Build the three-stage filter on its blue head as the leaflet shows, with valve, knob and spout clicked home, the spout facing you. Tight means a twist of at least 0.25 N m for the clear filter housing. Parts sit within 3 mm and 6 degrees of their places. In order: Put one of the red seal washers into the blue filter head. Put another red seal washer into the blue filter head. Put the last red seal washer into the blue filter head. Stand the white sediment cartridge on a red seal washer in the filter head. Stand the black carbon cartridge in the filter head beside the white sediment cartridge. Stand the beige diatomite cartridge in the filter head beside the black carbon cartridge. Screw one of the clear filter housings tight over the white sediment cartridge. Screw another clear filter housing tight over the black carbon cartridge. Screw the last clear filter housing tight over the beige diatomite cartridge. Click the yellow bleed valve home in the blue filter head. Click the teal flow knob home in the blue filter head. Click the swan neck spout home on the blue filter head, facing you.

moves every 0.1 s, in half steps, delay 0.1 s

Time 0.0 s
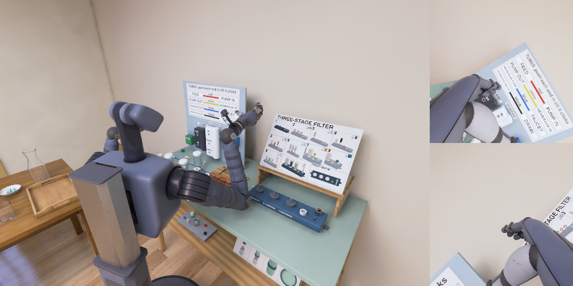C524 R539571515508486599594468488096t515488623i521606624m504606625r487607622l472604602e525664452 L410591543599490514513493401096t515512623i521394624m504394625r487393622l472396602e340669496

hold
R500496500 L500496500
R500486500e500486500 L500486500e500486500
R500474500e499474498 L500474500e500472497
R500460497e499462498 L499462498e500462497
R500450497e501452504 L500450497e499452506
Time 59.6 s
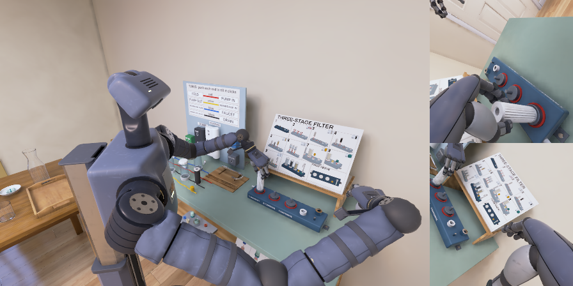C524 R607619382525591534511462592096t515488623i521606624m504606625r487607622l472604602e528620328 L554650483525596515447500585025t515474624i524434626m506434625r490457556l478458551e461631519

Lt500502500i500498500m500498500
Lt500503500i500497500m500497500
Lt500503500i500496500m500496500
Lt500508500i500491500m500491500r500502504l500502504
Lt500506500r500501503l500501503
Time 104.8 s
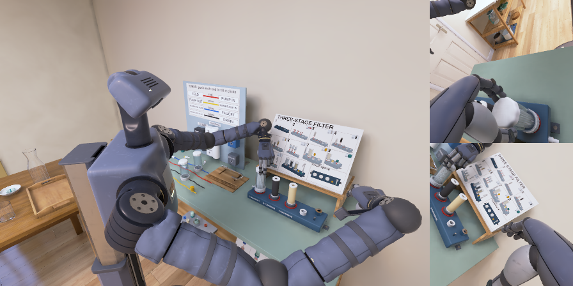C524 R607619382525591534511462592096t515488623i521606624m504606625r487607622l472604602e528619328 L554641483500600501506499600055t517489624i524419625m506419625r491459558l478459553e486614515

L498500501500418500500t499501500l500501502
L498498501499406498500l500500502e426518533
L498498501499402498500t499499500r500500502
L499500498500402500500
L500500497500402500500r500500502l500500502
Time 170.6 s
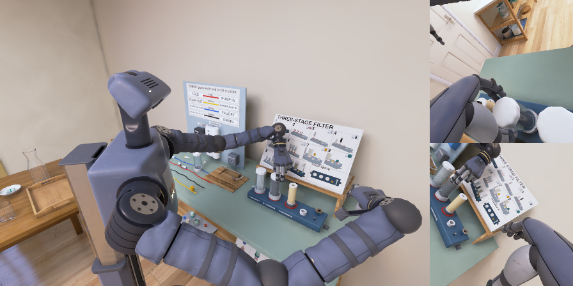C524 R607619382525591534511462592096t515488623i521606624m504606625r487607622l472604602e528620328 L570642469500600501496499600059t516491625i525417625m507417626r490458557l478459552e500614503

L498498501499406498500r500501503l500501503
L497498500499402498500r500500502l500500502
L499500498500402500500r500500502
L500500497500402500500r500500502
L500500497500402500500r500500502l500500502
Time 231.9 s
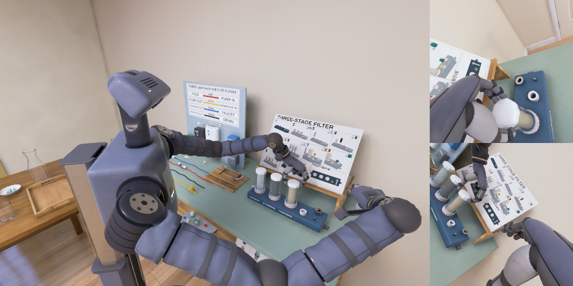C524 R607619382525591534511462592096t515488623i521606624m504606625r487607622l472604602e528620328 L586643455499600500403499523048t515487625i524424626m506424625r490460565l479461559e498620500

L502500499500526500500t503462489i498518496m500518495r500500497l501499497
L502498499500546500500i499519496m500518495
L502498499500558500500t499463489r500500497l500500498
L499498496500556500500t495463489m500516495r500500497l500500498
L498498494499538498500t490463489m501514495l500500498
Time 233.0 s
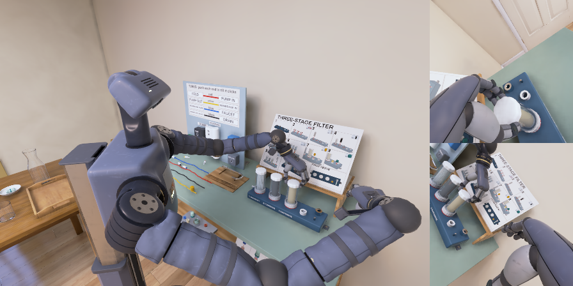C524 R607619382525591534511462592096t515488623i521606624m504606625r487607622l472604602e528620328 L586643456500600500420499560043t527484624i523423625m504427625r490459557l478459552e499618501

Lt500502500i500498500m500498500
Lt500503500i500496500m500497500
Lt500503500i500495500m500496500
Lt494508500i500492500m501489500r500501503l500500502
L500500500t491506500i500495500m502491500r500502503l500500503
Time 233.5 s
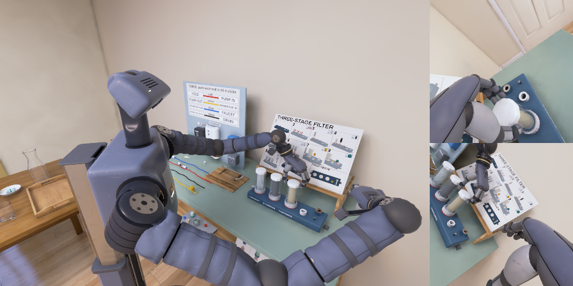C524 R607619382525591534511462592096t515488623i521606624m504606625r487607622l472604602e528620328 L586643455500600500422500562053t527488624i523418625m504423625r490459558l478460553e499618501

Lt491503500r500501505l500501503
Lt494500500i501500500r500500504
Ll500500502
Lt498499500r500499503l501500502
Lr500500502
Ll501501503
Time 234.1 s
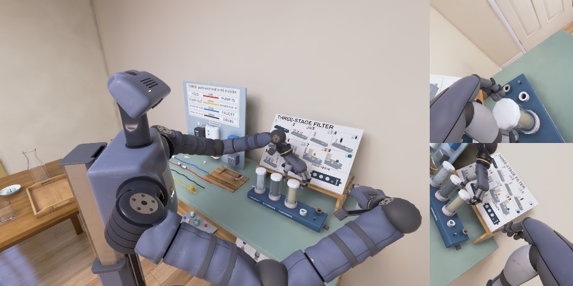C524 R607619382525591534511462592096t515488623i521606624m504606625r487607622l472604602e528620328 L586643455500600500422500562063t516492625i524414625m506415625r490460565l478460557e499618501

Lt499500500l500500502
Ll500500501
Le501512489
Le502526477
Le504530471
L500500500501500502500e504524473
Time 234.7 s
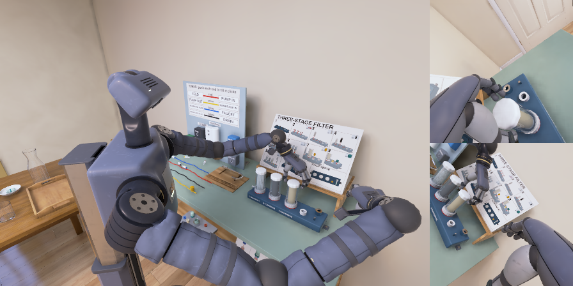C524 R607619382525591534511462592096t515488623i521606624m504606625r487607622l472604602e528620328 L586643455500600500422500562063t515492624i524414625m506415625r491460566l479461559e499621498

L500500500e503512485
hold
hold
hold
L497482500500502500500t500492500i500509500m500508500
L493462504502504499500t500488500i500512500m500512500
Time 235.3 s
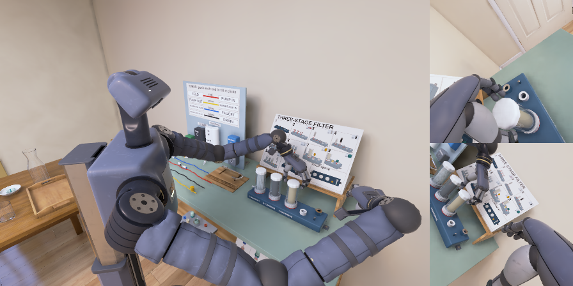C524 R607619382525591534511462592096t515488623i521606624m504606625r487607622l472604602e528620328 L586643455499600500422499562062t515492624i524415625m506415625r491460566l479461559e500624495

L478442511503508497500i500512500m500512500
L459438519503510497500t500497500i499502500m500501500
L436450533503512497500t501486498i499507499m500506499r499499498l500500499
L414472543503512497500t500500499i500501500m501500500r500500501l500500501
L402496548503514497500t501488498i500508499m500508499r500500499l500500499
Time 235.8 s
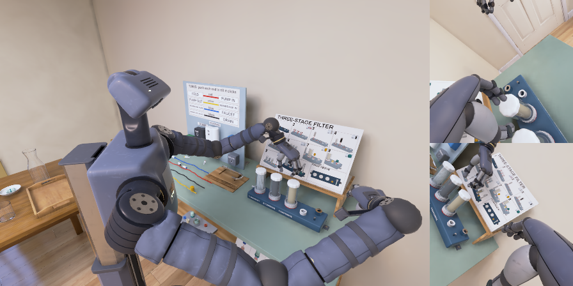C524 R607619382525591534511462592096t515488623i521606624m504606625r487607622l472604602e528620328 L575630460502600503427499569034t515477624i523428625m506427625r490460565l479461559e497621501

L399512548503516497500t499504501i500499501m500500501r500500501l500500501
L399524545503516497500i500498500
L400528542503518497500r500500501
L401532541502518496500t500502500
L401534541502518496500
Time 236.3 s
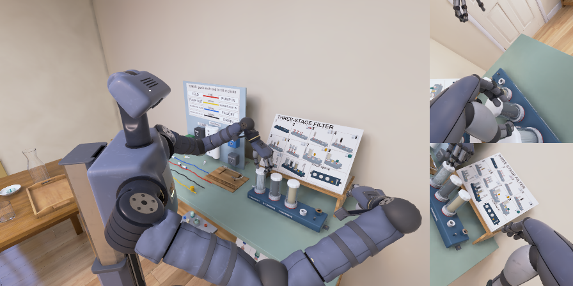C524 R607619382525591534511462592096t515488623i521606624m504606625r487607622l472604602e528620328 L549634472507600506438500578036t515479625i524428625m506428626r490460566l478461560e474625517

L398536541505520496500
L400536539505520496500e376474539
L408532533503520495500e385482521
L412528529502520496500e396498503
L411530528502518496500e398514487
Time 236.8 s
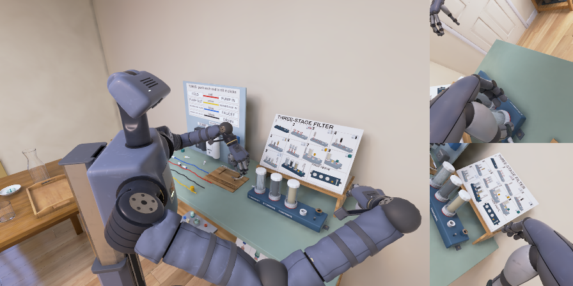C524 R607619382525591534511462592096t515488623i521606624m504606625r487607622l472604602e528620328 L524642482513599507453500588036t515479624i524427625m506428626r490460566l478461560e442621528

L407532529502518496500e398534468
L402532530503518495500
L398534531503518495500
L395534530502518496500
L394534529503516497500
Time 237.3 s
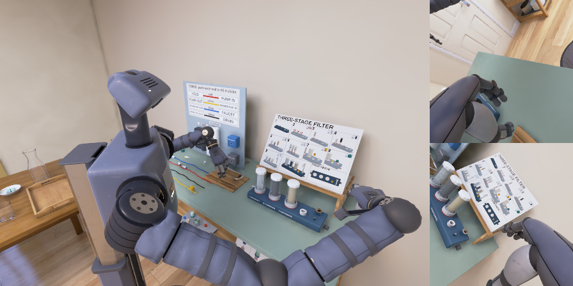C524 R607619382525591534511462592096t515488623i521606624m504606625r487607622l472604602e528620328 L499650490520598506469501595036t515479624i524427625m506428626r490460566l478461560e415629518

L395536528503514497500
L396538525500514497500
L397542523500514497500
L401548522500514497500
L420548517500512497500
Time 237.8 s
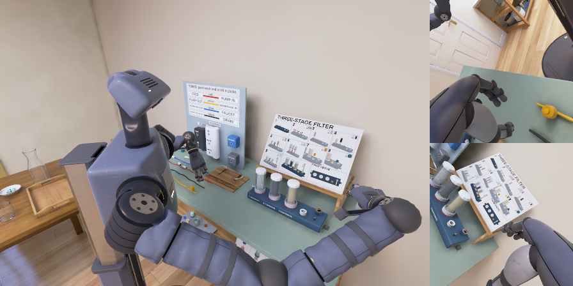C524 R607619382525591534511462592096t515488623i521606624m504606625r487607622l472604602e528620328 L472660497525597504482500598036t515479624i524427625m506428626r490460566l478461560e390634497

L448544510500508500500
L475532505
L491516502
L497504500500500500500
hold
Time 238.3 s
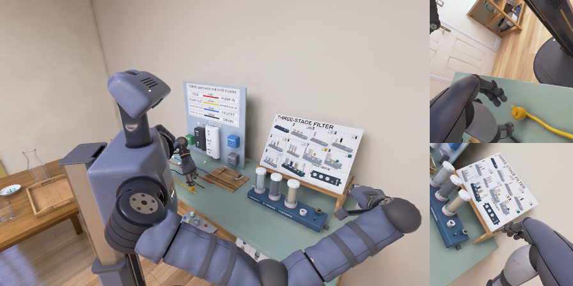C524 R607619382525591534511462592096t515488623i521606624m504606625r487607622l472604602e528620328 L462668499526596503487500599036t515479624i524427625m506428626r490460566l478461560e382633487

hold
L500510500
L500522500501502502500
L500534500
L500536500502502499500
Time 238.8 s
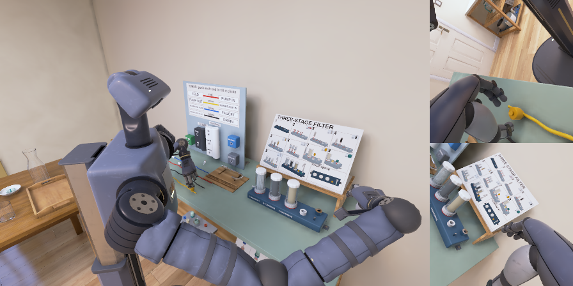C524 R607619382525591534511462592096t515488623i521606624m504606625r487607622l472604602e528620328 L462671498526596503488500599036t515479624i524427625m506428626r490460566l478461560e382633486

L499532498
L499522498
L500512500
hold
L500500500
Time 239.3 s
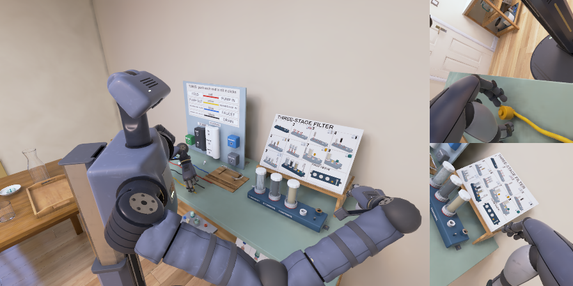C524 R607619382525591534511462592096t515488623i521606624m504606625r487607622l472604602e528620328 L462677498527596504489500599036t515479624i524427625m506428626r490460566l478461560e382635484

Lt500496500i500503500m500505499
Lt500488500i500511500m500513499
Li500511500
Lt500489500i500511500m500507500
Lt500502500i500505500m500499500
Lt501492497i499503499m500504498r500500499l501500499
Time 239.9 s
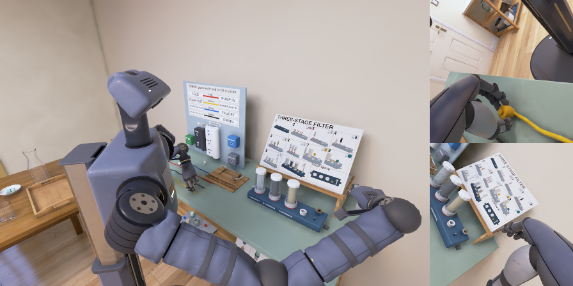C524 R607619382525591534511462592096t515488623i521606624m504606625r487607622l472604602e528620328 L462677498527596504489499599018t515470625i524437626m506438626r490460566l478461560e382635484

Lt502482494i498506497m500509496r500500497l501500497
Lt502484495i499504498m500507497
Lt502484495i499507497m500507497r500500497
Lt502484495m499508497r500500497l500500498
Lt501484495i499508498l500500498
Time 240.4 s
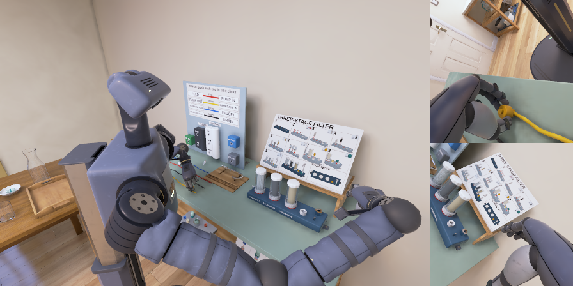C524 R607619382525591534511462592096t515488623i521606624m504606625r487607622l472604602e528620328 L462677498527596504488499599016t515469624i524437625m506438625r490460563l479461557e382635484

Lr500500497l500500498
Lm500508497r500500497l501499498
L502498499
L508492494i498508497r500499498l500499498
L516484484
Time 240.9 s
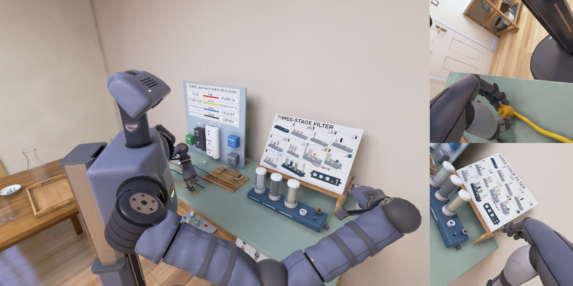C524 R607619382525591534511462592096t515488623i521606624m504606625r487607622l472604602e528620328 L462677498527596504488499599016t515469624i524437625m506439625r491460559l479460554e382635484

L537484466500498500500
L559488448r499499498l500499498
L575492437500496500500
L584494432500492500500t501481494i499509497m500509496r499499499
L587496433498490501500t501479493i499510497m500510496r500498499e565544519
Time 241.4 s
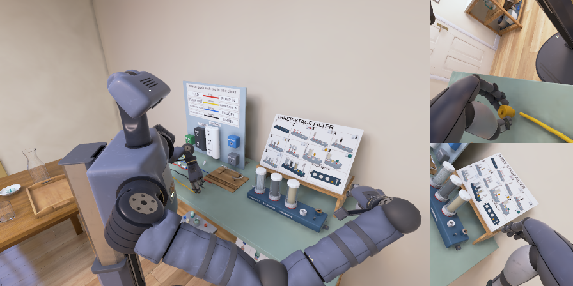C524 R607619382525591534511462592096t515488623i521606624m504606625r487607622l472604602e528620328 L474674488527596504487499599016t515469624i523437625m506439625r490459556l478458551e388639488

L587494435497488500500t502477491i499512496m500511495e574546514
L590492436499486498500e580546511
L591492437500482500500e586546506
L593490440500480500500e595546499
L593486443499478498500e600544489
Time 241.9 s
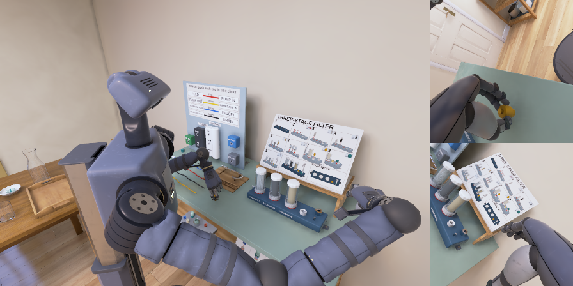C524 R607619382525591534511462592096t515488623i521606624m504606625r487607622l472604602e528620328 L497672471525597507475499597015t515468624i525438625m506439625r490457556l478458551e409650492

L596482446499474498500e604540478
L595478449499472498500e608534470
L596472453500472500500e611528464
L596470456498470501500e613520460
L597466460497468500500e612512456
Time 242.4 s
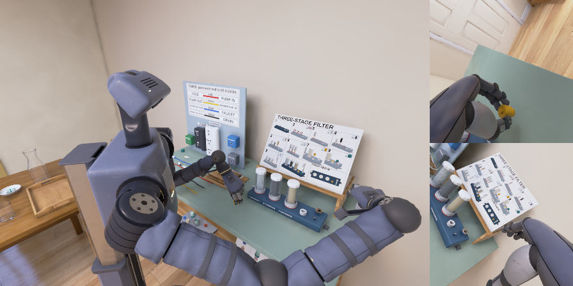C524 R607619382525591534511462592096t515488623i521606624m504606625r487607622l472604602e528620328 L522667457522597513453499588015t515468624i525438625m506439625r490457556l478458551e437660487

L597464463499466498500e609504453
L598460468500466500500e608494451
L598458470500466500500e605482457
L598458473499466498500e601468481
L599458475499466498500e597456500
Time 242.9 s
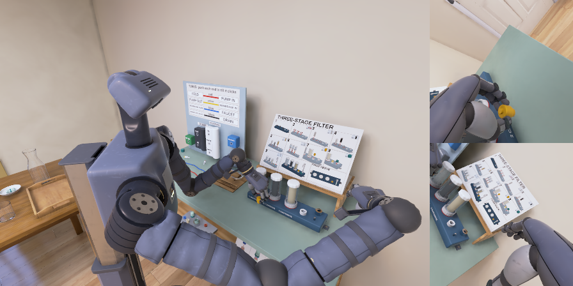C524 R607619382525591534511462592096t515488623i521606624m504606625r487607622l472604602e528620328 L548657448516597518429499570015t515468624i525438625m506439625r490457556l478458551e467660475

L601460478499466498500e597444513
L601464481499466498500e592438507
L604474484500466500500e585434505
L605484482497466500500e579428504
L596506487499468498500e564434504
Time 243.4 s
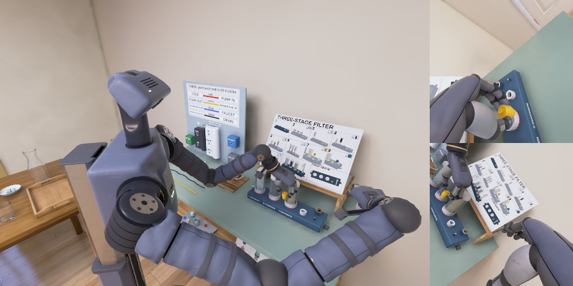C524 R607619382525591534511462592096t515488623i521606624m504606625r487607622l472604602e528620328 L575648442510597522410499544015t515468624i525438625m506439625r490457556l478458551e492645475

L583528493499470498500e546450498
L560556497499472498500e524474491
L538574499499474498500e506500482
L517566499499480498500
L504548499497486500500
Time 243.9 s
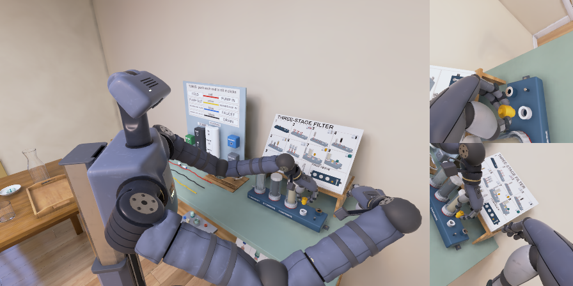C524 R607619382525591534511462592096t515488623i521606624m504606625r487607622l472604602e528620328 L594656440504597523402500518015t515468624i525438625m506439625r490457556l478458551e504634473

L501524502t502481494i497510497m499510496
L498510501500498500500t502485495i497508497m499508496
hold
hold
L496504498499500498500t501485495m500508497
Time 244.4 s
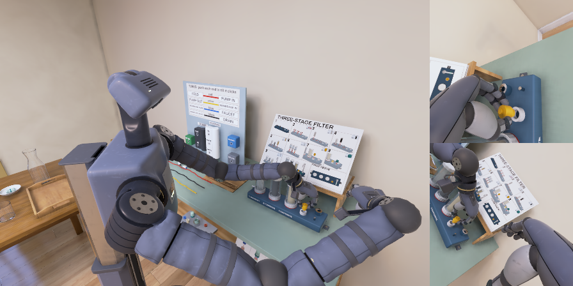C524 R607619382525591534511462592096t515488623i521606624m504606625r487607622l472604602e528620328 L595663440502597523401500512016t516469624i523437625m505439625r490457556l478458551e503636471

L494510499
L494514499
L497516500502500499500
L498518501
L498518501t500484495i499510497
